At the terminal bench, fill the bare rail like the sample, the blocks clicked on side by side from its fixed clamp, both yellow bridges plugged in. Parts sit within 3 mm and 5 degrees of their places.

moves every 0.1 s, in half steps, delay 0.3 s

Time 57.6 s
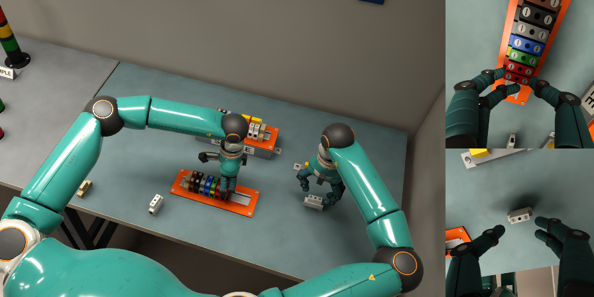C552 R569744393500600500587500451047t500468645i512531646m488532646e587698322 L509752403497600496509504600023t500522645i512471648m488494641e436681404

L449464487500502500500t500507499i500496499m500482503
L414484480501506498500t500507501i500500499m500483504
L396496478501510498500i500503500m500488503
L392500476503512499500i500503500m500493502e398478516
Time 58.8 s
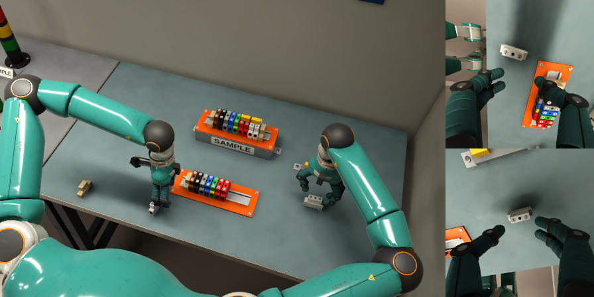C552 R568744393500600500587500451047t500468645i512531646m488532646e587698322 L466745393500600500524500597047t500532646i512468647m488469646e394670408

hold
hold
R500518500 L500518500500502500500
R500534500 L498534499
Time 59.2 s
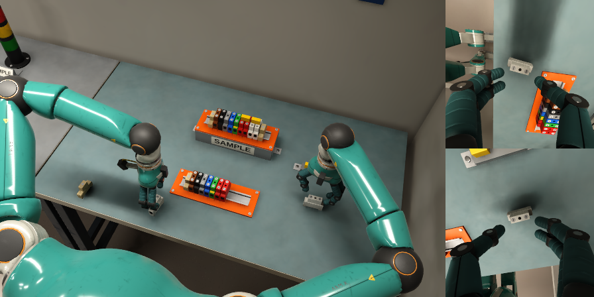C552 R568744393500600500587500451047t500468645i512531646m488532646e587698322 L460745391500600500524500597047t500532646i512468647m488469646e388670408

R500540500 L500538500500502500500
R500534500500502500500t500504500i500496500m500496500 L500534500t500496500i500505500m500504500e509510504
R498526499t500511500i500489500m500488500e501500498 L500526500t500488500i500512500m500512500
R500518500t500511500i500489500e500498500 L500518500t500488500i500512500
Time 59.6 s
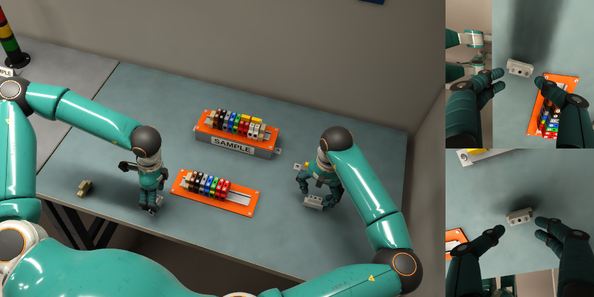C552 R569749393500600500587500451047t500468645i512531646m488532646e588700321 L460750391500600500525500597047t500532646i512468647m488469646e389673409

R500508500t500510500i500489500m500489500 Lt500495500i500505500m500504500
Rt500504499i500497499m500499499 Lt500495498i500505498m500502499
Rt500512495i500490496m500495497 L500506500t500486494i500511496m500507497
Rt500520491i500483494m500490495 Lt500477490i500518493m500514494
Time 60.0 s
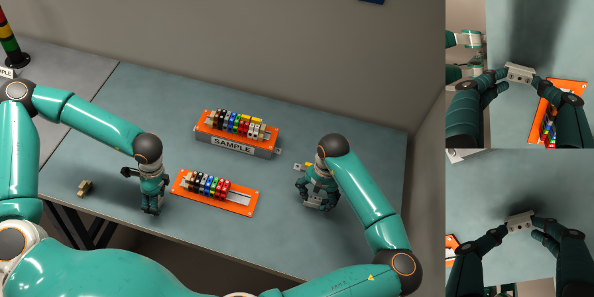C552 R568753393500600500586500450031t500475646i512525647m488522647e588700321 L460754391500600500526500597031t500525646i512475647m488479647e390674409

Rt500520491i500482494m500489496 Lt500479491i500518494
R503502499t500521492i500478493m500489497 L498500499t500479492i500521494m500510497
R503484499t500519493i500477493m500494499 L501478498i500523494m500504500
R503464499 L507450499i500524493m500502500
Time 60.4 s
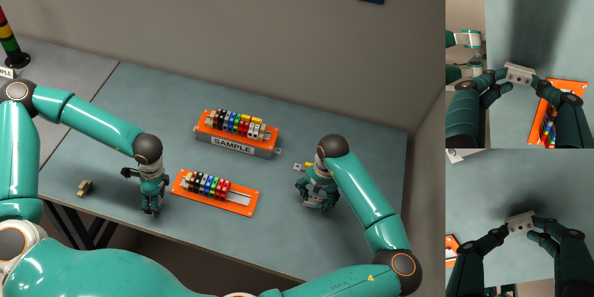C552 R568753393500600500586500450026t500478644i512526646m488517644e588700321 L460755392500600500526500597026t500523644i512474646m488485644e390674410

R500448500t500516494i500474492 L531428505500498500500i500528491m500502500
R500444500 L555422510500494500500
R502450501t500517494i500471491m500498500 L581436516498492499500
R500462500 L599456520497492501500e588484495
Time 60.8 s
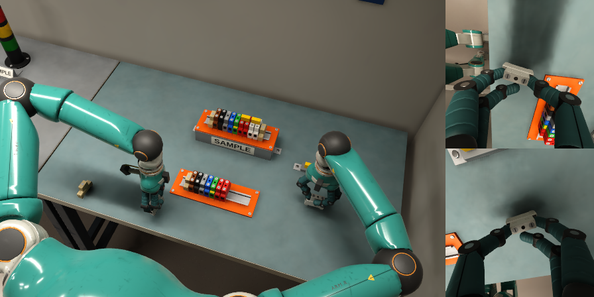C552 R569750393500600500586500450019t500481643i512529647m488507641e588699321 L461749391500600500526500597019t500518643i512471648m488493641e390672409

R499480502 L609470522497492501500e602490490
L609474522498490499500
L609480522498490499500t500483494i500530490
L609486522499490497500
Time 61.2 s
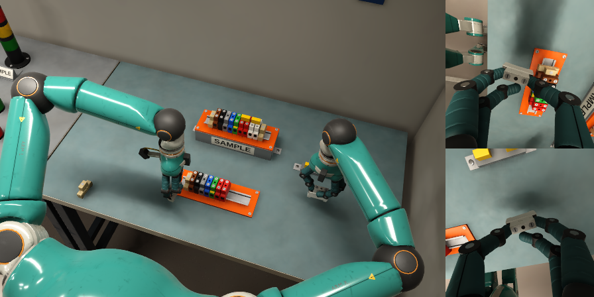C552 R568739393500600500587500450019t500481644i512528647m488505641e587695322 L480735395500600498520502598019t500519643i512471647m488495641e409666406

L601512521500492500500
L585538517500492500500
L554558512
L523566507
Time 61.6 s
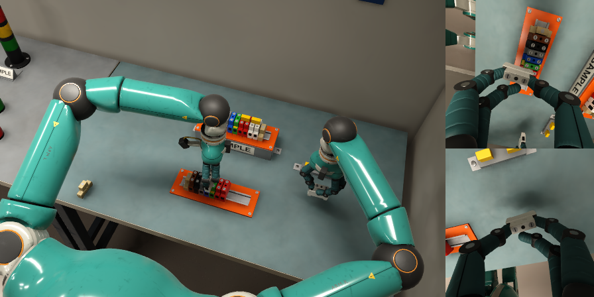C552 R569738393500600500587500450019t500481644i512528648m488505641e587695323 L504732399500600496513504599019t500519644i512471647m488495641e432670402

L505556504
L499540502
L500522500
R501500498
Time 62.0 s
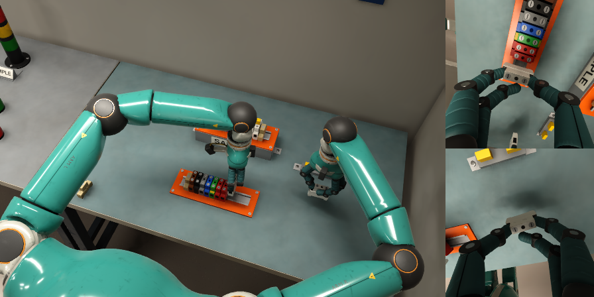C552 R569739393500600500587500450019t500481644i512528648m488505641e587695323 L514742401499600496510505599019t500519644i512472647m488495641e439677400

hold
Ri500471489
L499500502
L496506503498498504500
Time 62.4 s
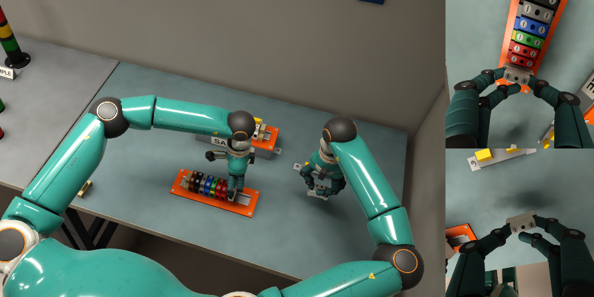C552 R569738393500600500587500450019t500481644i512528648m488505641e587695322 L514748401500600496510504599019t500519644i512472647m488495641e440679401

L493512506498498508500
L493516506499500506500
L495518502
L497520501
